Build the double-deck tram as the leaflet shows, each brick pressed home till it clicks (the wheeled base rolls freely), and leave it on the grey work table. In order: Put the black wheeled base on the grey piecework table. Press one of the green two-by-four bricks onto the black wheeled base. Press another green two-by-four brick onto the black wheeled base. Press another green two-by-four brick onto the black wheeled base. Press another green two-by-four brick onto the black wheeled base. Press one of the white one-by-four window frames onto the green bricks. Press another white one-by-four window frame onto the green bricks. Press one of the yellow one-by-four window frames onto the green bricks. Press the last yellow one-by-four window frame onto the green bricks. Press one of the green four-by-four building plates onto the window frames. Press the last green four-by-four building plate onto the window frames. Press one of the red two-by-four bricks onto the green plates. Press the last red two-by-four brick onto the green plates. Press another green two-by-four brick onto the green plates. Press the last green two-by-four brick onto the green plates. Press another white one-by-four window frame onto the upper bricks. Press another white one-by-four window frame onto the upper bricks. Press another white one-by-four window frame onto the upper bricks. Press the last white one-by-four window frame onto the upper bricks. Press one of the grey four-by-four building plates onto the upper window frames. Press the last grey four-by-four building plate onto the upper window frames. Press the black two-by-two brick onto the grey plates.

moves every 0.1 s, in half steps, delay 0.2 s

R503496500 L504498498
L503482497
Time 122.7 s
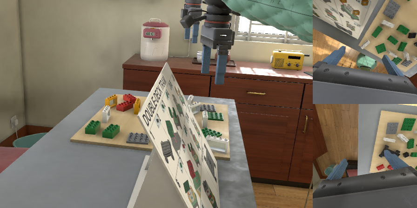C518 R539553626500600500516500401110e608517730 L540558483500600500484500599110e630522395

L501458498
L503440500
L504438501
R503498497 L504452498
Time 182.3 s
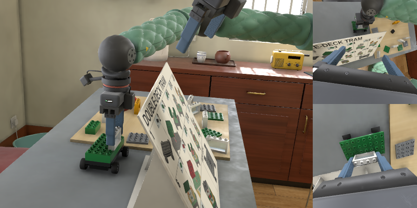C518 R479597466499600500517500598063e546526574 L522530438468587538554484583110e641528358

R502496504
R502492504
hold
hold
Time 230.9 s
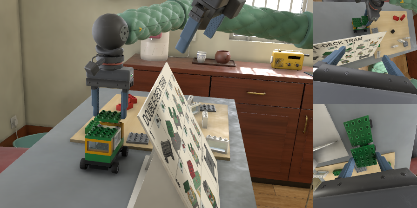C518 R475586476501600500401501517063e545521583 L522530438468587538554484583110e642528358

hold
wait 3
R502508504
R503518505
R502518504
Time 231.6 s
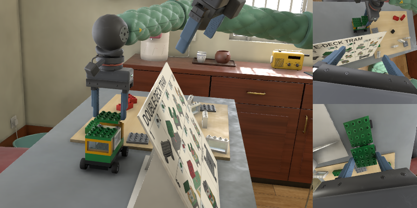C518 R475586475500600500401500517063e545521582 L522530438468587538554484583110e642528358

R502508504499498502500
R503502503
R503500503
R502502501
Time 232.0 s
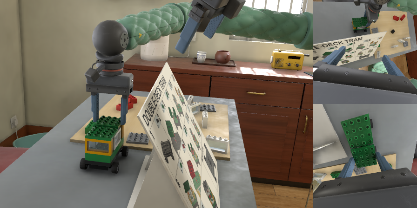C518 R475590476500600500401500516063e545523583 L522530438468587538554484583110e642528358

R502504501
R502512501
R503520503
R503526503
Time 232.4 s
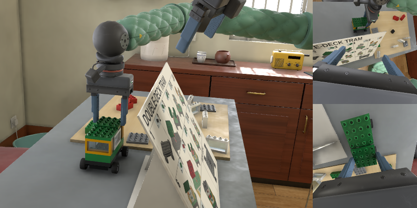C518 R475590476500600500401500516063e545523583 L522530438468587538554484583110e642528358

R502530504
R503530503
R502526501
R503510503501500498500e502514473
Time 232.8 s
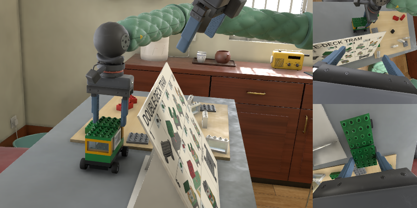C518 R475591476499600499401499516064e545524582 L522530438468587538554484583110e641528358

R502500504e503508477
R503496505e502506476
hold
hold
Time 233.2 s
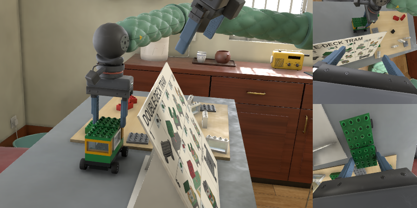C518 R475591475500600499401500516063e545524582 L522530438468587538554484583110e641528358

hold
hold
hold
hold
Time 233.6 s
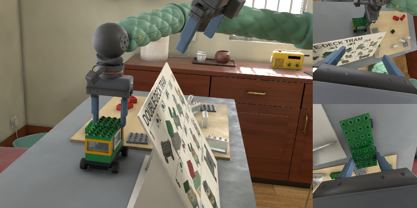C518 R475591476500600500401500516063e545523582 L522530438468587538554484583110e642528358

hold
hold
R502494501
R502492501
R503492503
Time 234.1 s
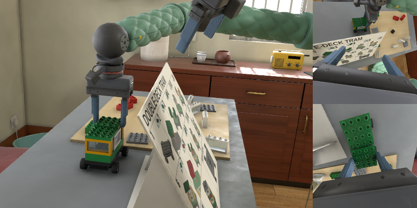C518 R475591476500600500401500516063e545523582 L522530438468587538554484583110e642528358

hold
hold
R502496501
R502498501
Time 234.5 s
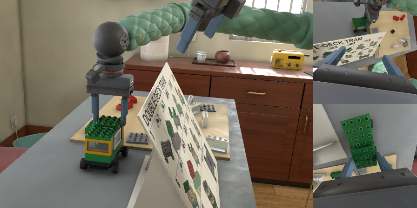C518 R475590476500600500401500516063e545522582 L522530438468587538554484583110e642528358

R502500501
R502502501
hold
R503502503
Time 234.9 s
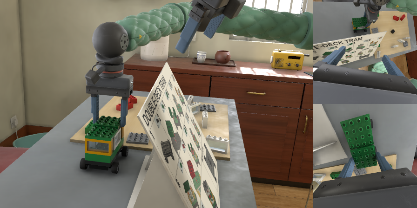C518 R475591475500600500401500516063e545523582 L522530438468587538554484583110e642528358

R502504504
R502510504
R502518501
R502524501
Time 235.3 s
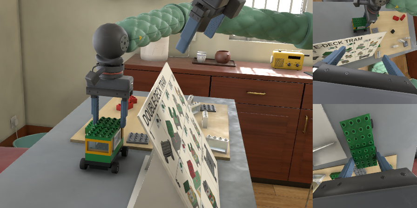C518 R475591475500600500401500516063e545523582 L522530438468587538554484583110e642528358

R503528503
R502528504
R502526504
R503514503
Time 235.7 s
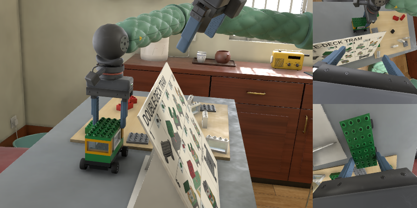C518 R475592475500600499401500516063e545524581 L522530438468587538554484583110e641528358

R503504503
R502500504
hold
hold
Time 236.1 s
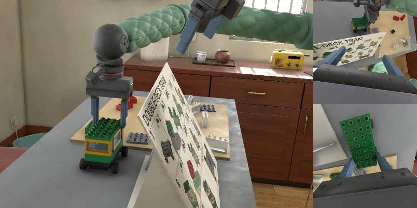C518 R475592475500600499401500516063e545524581 L522530438468587538554484583110e641528358

hold
hold
hold
hold
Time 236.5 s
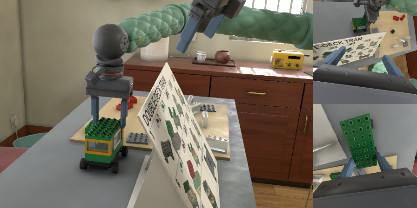C518 R475592475500600499401500516063e545524582 L522530438468587538554484583110e641528358

hold
hold
R503500503500500500511
hold
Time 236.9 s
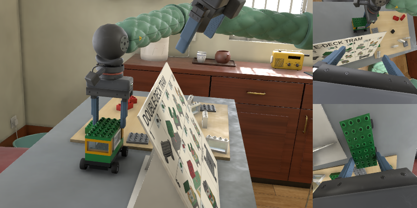C518 R475592475500600499401500516063e545524582 L522530438468587538554484583110e642528358

hold
hold
hold
hold
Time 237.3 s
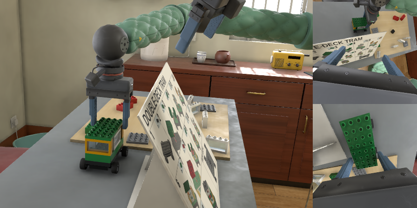C518 R475592475500600499401500516074e545524582 L522530438468587538554484583110e642528358

hold
R502486504
R500476503
R502470501
R504474498
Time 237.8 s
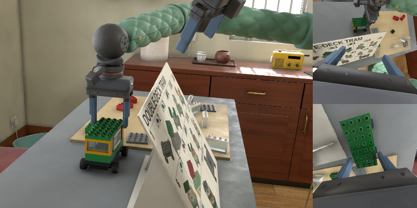C518 R475591475500600499401500516074e545523582 L522530438468587538554484583110e642528358

R503482500
hold
hold
R502498504500500500460
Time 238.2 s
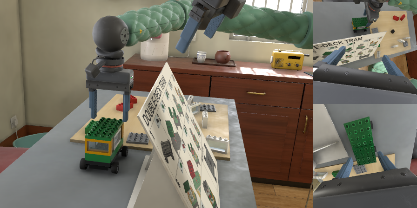C518 R475587475500600499401500516074e545521582 L522530438468587538554484583110e642528358

hold
R503496503
hold
hold
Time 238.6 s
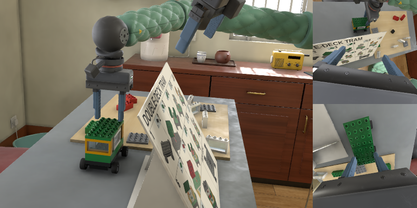C518 R475587475500600500401500516040e545521582 L522530438468587538554484583110e642528358

hold
R503498503
R503506503
R502514504
R500520503
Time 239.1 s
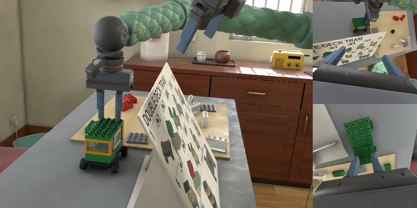C518 R475587475500600500401500516034e545521582 L522530438468587538554484583110e642528358

R500520503
R502528504
R502534504
R500534503
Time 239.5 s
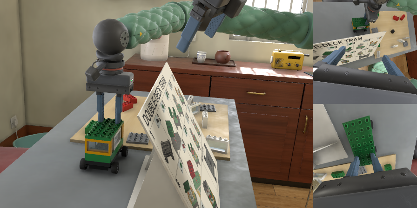C518 R475589475500600499401500516034e545522581 L522529438468587538554484583110e642528358

R502532501
R500516503
R502500504
R502490504
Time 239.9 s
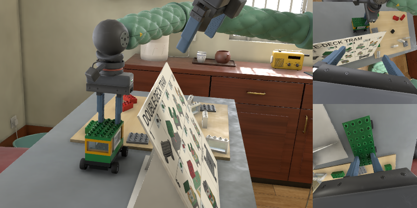C518 R475589475500600500401500516034e545523581 L522530438468587538554484583110e641528358

R502482504
R505480504
hold
hold
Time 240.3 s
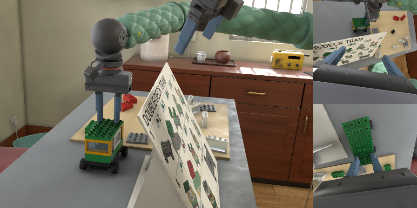C518 R474588475500600500401500516034e545522581 L521530438468587538554484583110e641528358

hold
hold
hold
R503498503
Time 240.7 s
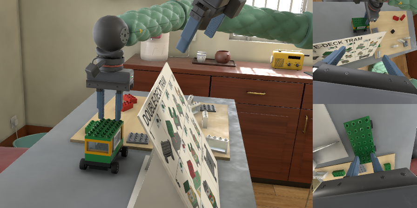C518 R475587475500600500401500516034e545521582 L522530438468587538554484583110e642528358

R503498503
hold
hold
hold
R502482517
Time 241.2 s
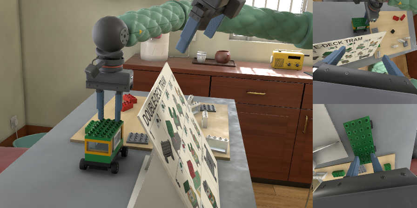C518 R475587475500600500401500516034e545521582 L522530438468587538554484583110e642528358

R502468538500496500540
R502470579500480500540
R504490615500464500540
R504506640500452500531
R504514640500448500500e500514611
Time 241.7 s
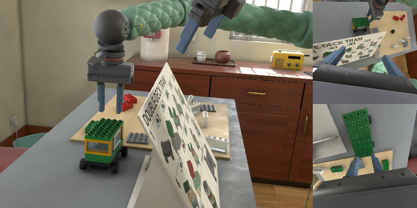C518 R475583482500600500401500511046e545519590 L522530438468587538554484583110e641528358

R505518639501446498500e505518608
R504518640501444498500e511520610
R505518642501444498500e515524608
R505516639500446500500e518520601
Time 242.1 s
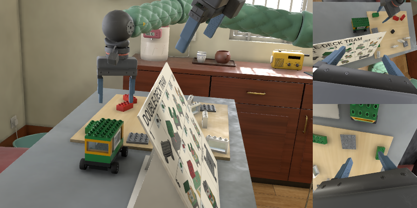C518 R476586510499600500403499475077e545519617 L522530438468587538554484583110e642528358

R503516642500446500500
R503516642500446500500
R504518640501446498500
R505520636501448498500
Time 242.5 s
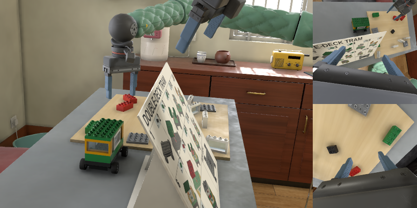C518 R477590539499600500421499439077e551521643 L522530438468587538554484583110e642528358

R504526609500464500500
R502530582500482500500e518520541
R503526544501494498500
R502518517501498498500
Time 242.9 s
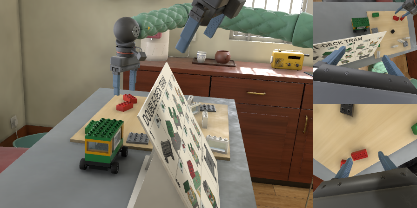C518 R478595566499600500446499416077e559526664 L522530438468587538554484583110e642528358

R502508501
hold
hold
hold
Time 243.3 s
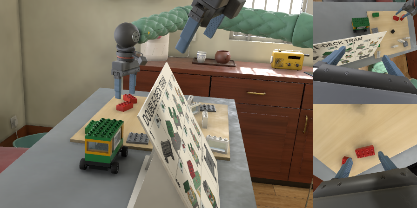C518 R478600572500600500449500414077e561527667 L522530438468587538554484583110e642528358

hold
R503512503
R503526500500498500500
R503542500
R502544501
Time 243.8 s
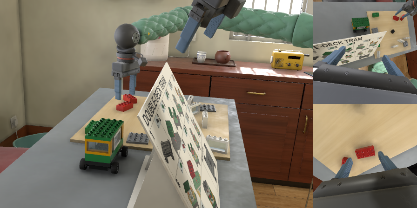C518 R478601572500600500449500414077e561528667 L522530438468587538554484583110e642528358

R502534504
R502520504
R502506501
hold
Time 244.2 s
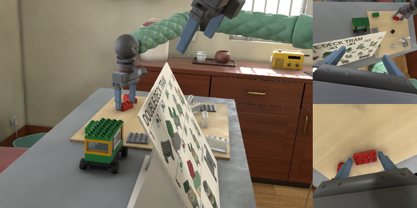C518 R478610572500600500449500414077e560532667 L522530438468587538554484583110e642528358

hold
R500496503499500502473
R500498503
hold
hold
